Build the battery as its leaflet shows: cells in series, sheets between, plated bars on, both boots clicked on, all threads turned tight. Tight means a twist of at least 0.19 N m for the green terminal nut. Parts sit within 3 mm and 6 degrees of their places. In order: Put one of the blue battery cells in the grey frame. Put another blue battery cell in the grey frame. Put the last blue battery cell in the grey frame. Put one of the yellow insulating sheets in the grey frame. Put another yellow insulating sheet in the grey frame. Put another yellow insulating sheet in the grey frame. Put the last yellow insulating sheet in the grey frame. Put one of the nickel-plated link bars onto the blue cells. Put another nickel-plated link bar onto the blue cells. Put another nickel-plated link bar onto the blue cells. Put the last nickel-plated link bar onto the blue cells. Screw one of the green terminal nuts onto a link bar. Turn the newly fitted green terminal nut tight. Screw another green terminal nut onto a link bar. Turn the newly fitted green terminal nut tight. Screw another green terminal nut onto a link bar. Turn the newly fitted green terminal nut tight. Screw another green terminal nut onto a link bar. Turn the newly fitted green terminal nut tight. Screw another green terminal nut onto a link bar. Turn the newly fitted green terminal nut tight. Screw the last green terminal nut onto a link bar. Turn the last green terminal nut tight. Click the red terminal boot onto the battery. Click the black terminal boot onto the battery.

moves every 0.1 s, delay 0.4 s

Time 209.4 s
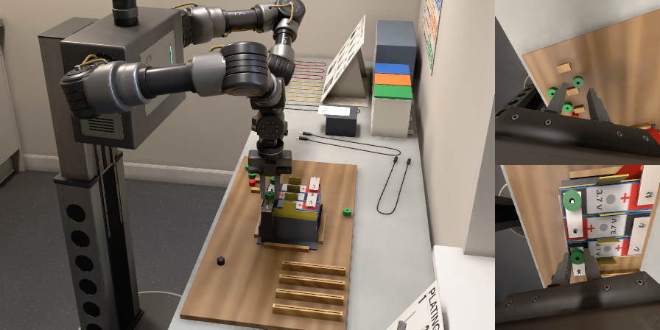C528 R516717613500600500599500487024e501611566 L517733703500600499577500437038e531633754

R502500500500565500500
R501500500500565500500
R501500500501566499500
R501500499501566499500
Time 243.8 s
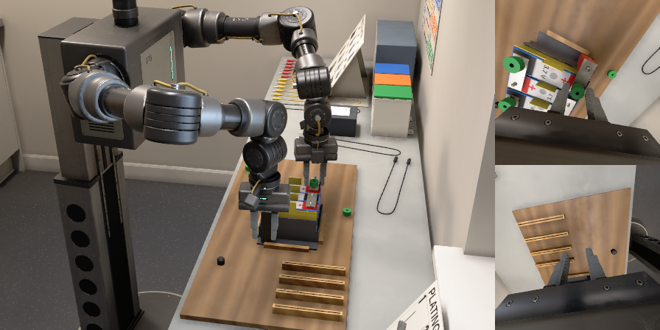C528 R512705551500600500401500511032e469613515 L546716630500600500599500515031e536623685

L500500500500522500500
L500500500500549500500
L500500500500560500500
L500500500500565500500e496484494
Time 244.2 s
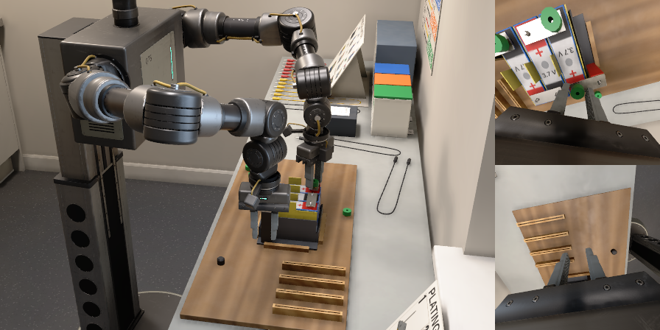C528 R511705551500600500401500511032e469613515 L546716630500600500560500580031e536624685

L500500500500566500500
L500500500500565500500
L500500500500564500500e494483492
L500500500500565500500
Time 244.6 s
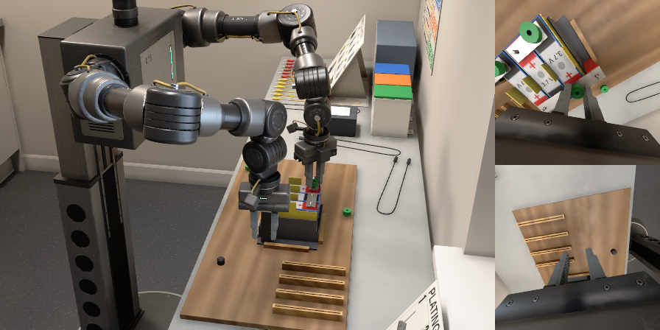C528 R511705551500600500401500511032e469613515 L546716630500600500590500544024e535621684

L500500500501565500500e496491494
L500500500501565500500e499499498
L499500500500565500500e500500500
L499500500500565500500e499499498
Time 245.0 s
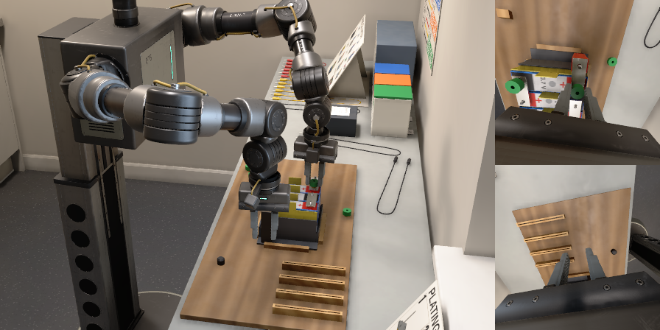C528 R511705551500600500401500511032e469613515 L546716630500600500591500460024e534615682

L499500500501565500500e500502499
L499500500501565500500e500502499
L499500500500565500500e500500500
L499500500501565500500e499500498
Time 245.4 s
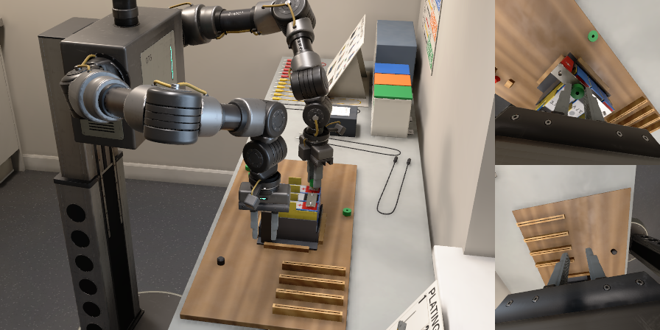C528 R512705551500600500401500511032e469613515 L547716630500600500529500404024e533612681

L499500500501565500500
L499500501501565500500e499499498
L499500501500565500500e500500499
L499500501500566500500e501502501
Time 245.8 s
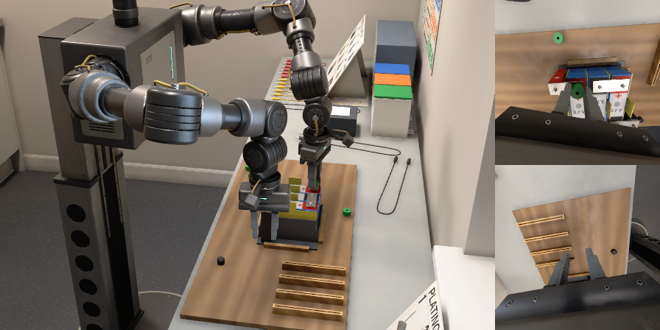C528 R512705551500600500401500511032e469613515 L546716630500600500446500416024e533613681

L500500501501565500500e500500500
L500500501501565500500e500502499
L500500501500565500500e500501499
L500500501500565500500e499498499
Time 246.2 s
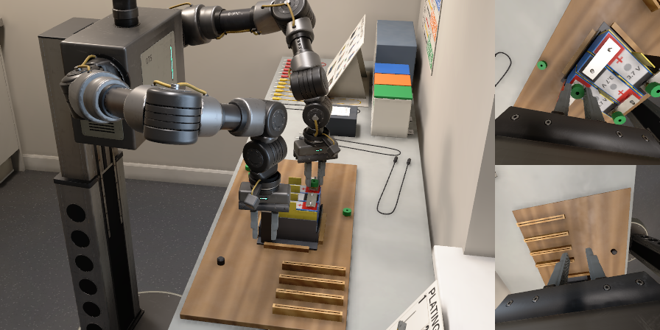C528 R512705551500600500401500511032e469613515 L546716630500600500401500487024e532612680

L500500501500564500500
L500500500500559500500
L500500500500551500500
L500500500500532500500
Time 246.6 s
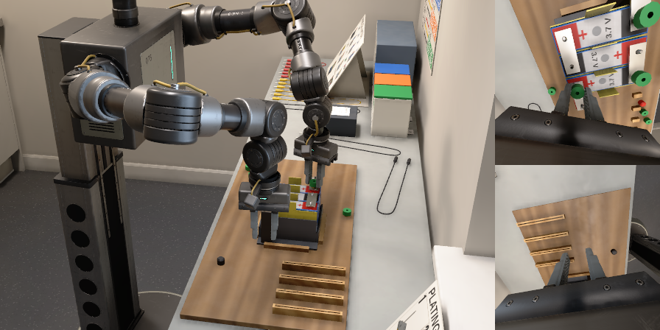C528 R511705551500600500401500511032e469613515 L546716630500600500426500567024e532612680

hold
hold
hold
hold
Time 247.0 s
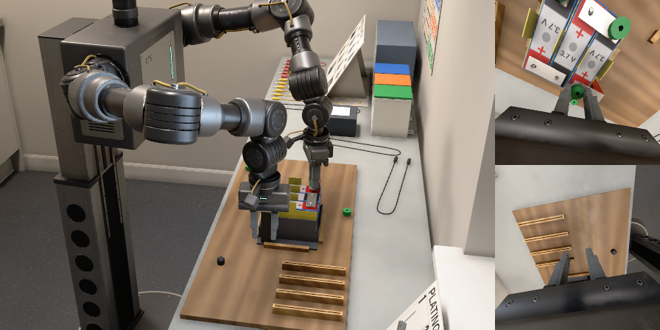C528 R511705551500600500401500511032e469613515 L546716630500600500495500600024e531609678

hold
hold
L500501500
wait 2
L500502500500482500510
L500502500500463500507
L500502500500446500500
L500501500500440500500
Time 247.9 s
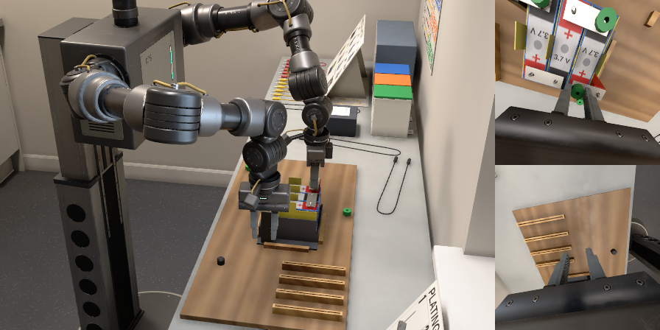C528 R511705551500600500401500511032e469613515 L546716630500600500507500600024e530608678

L500500500500436500500
L500500500500435500500
L500500500500434499500
L500500500500436499500
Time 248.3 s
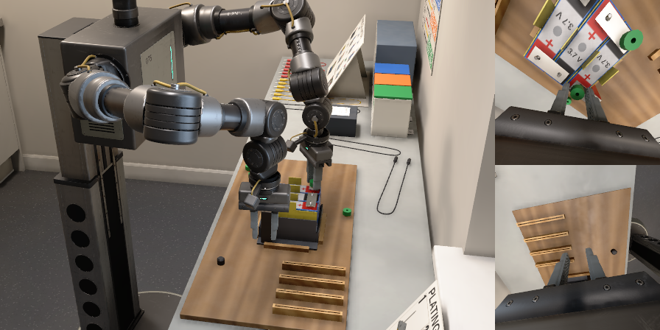C528 R512705551500600500401500511032e469613515 L546717630500600500458500591031e532611679

L500501500500435500500
L500500500500435500500
L500500501500435500500e503512505
L500500501500435500500e501504502
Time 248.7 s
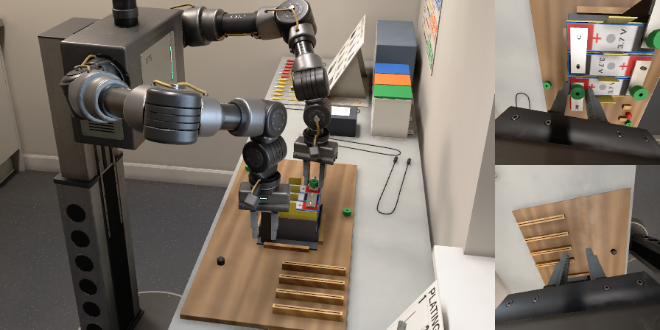C528 R511705551500600500401500511032e469613515 L546717630500600500404500527031e534618683

L500500500500435500500e500501500
L500500500500435500500e500501500
L500500500500435500500e500500500
L500500501500434500500e500501500
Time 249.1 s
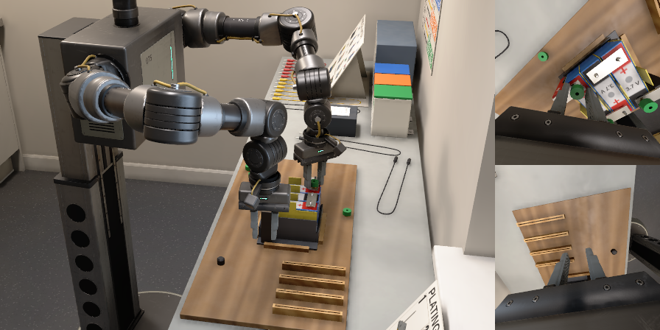C528 R512705551500600500401500511032e469613515 L546717630500600500417500444031e536624685

L500500501500435500500e499499498
L499500500500435500500e500501500
L500499500500436500500e500500500
L499500500500435500500e500500500
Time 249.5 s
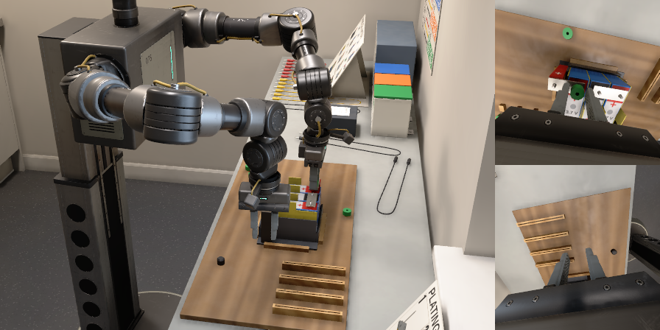C528 R512705551500600500401500511032e469613515 L547717630500600500489500401031e536624685

L500500501500435500500e500501500
L499500500500435500500e500500500
L500500500500435500500e500501500
L500500500500435500500e500500500
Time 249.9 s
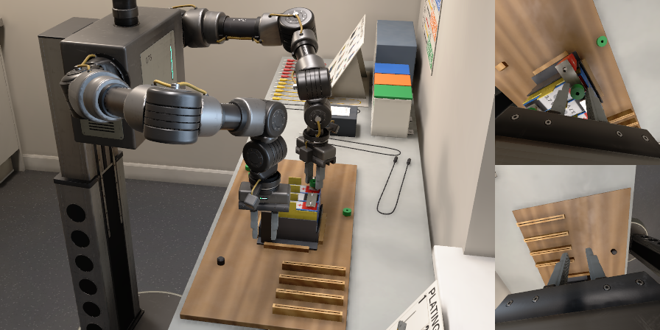C528 R511705551500600500401500511032e469613515 L546717630500600500569500428031e536624685

L500499500500435500500e500499500
L500499500500435500500e500499500
L499500500500441500500
L499500500500453500482
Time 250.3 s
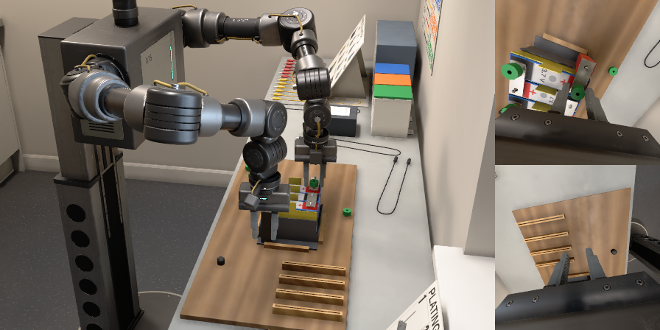C528 R512705551500600500401500511032e469613515 L546717630500600500600500506031e536624685

L500500500500486500500
L501500501500522500500e499491499
L500500500500549500500
L500500500500560500500
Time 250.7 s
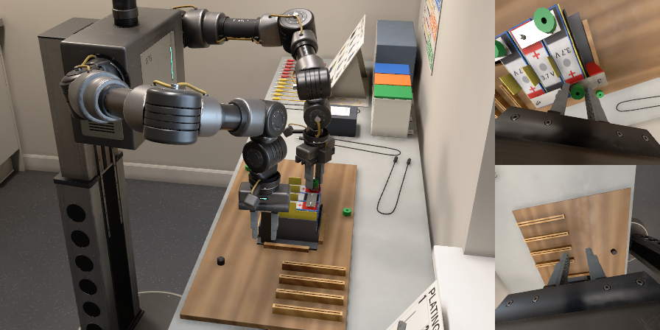C528 R511705551500600500401500511032e469613515 L546717630500600500564500577031e536625685

L500500500500565500500
L500500500500565500500e496485493
L500500500500565500500
L500500500500565500500e494481491
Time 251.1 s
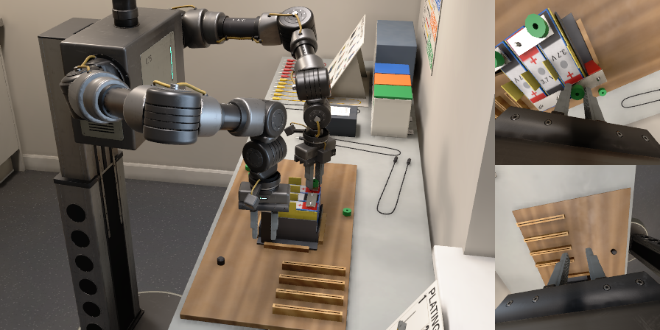C528 R511705551500600500401500511032e469613515 L546717630500600500584500554024e536624685

L500500500500566500500
L500500500500566500500e495488493
L500500500501565500500e497494496
L500500500501564500500e499499498
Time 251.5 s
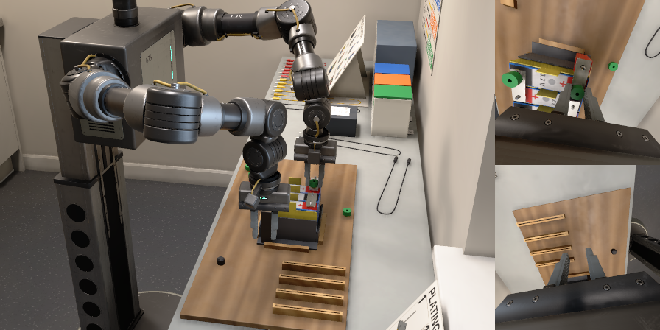C528 R511705552500600500401500511032e469613515 L546717630500600500596500472024e534618683

L499500500500565500500e501502501
L499500500500565500500
L499500500501565500500e499499498
L499500500501564500500e500502499
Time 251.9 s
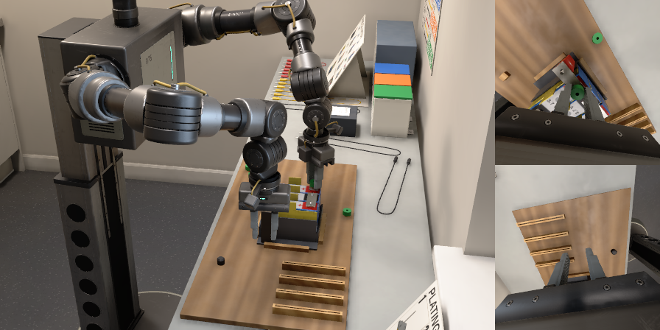C528 R512705551500600500401500511032e469613515 L547717630500600500540500408024e533613681

L499500500500565500500
L499500500500565500500e499498499
L499500501500565499500e500500500
L499500501500565499500e501502501
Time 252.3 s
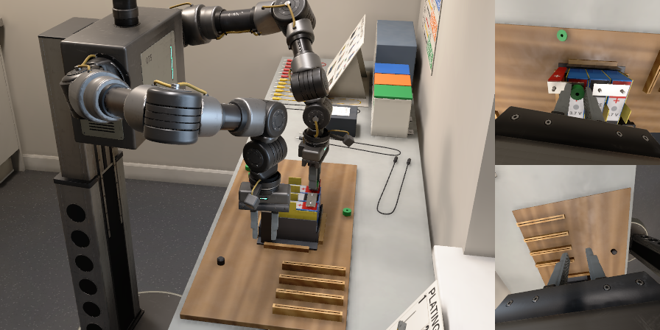C528 R512705551500600500401500511032e469613515 L546717630500600500456500410024e532613680

L500500501500565500500e500501499
L500500501500565500500e500501499
L500500501500565499500e501503501
L500500501500565499500
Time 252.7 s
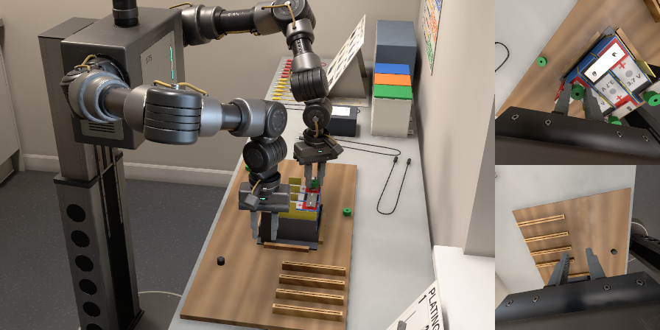C528 R512705551500600500401500511032e469613515 L546717630500600500403500475024e532613680

L500500501500566500500e497494496
L500500500500564500500
L500500500500559500500
L500500500500550500500
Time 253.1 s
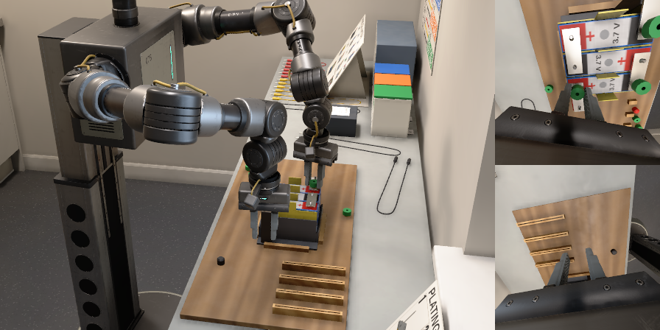C528 R511705551500600500401500511032e469613515 L546717630500600500418500557024e533613680

L500500500500531500500
L500500500500514500500
hold
hold
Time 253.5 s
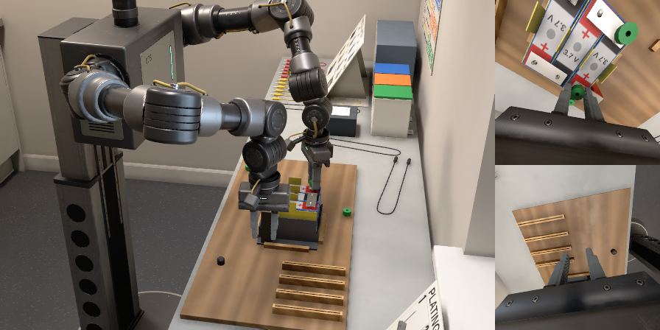C528 R511705551500600500401500511032e469613515 L546717630500600500486500599024e531610678

L500499500499483500510
L501499500499465500507
L501499500499450500500
L500500500500443500500
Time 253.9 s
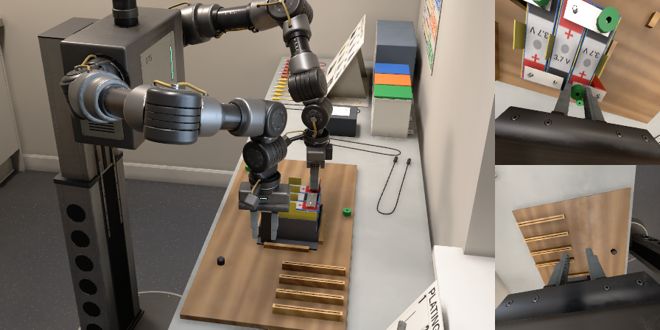C528 R512705551500600500401500511032e469613515 L546717630500600500506500600024e530608677

L500500500500439500500
L500500500500438500500
L500500500500438500500
L500500501500440500500
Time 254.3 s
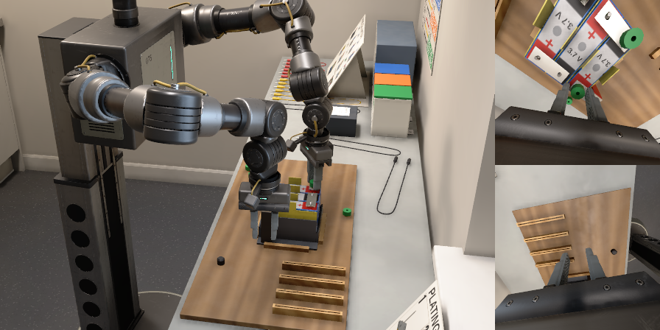C528 R512705551500600500401500511032e469613515 L546717630500600499460500592031e531610679

L500500501500439500500
L500500500500438500500
L500500500500438500500
L500500500500439500500
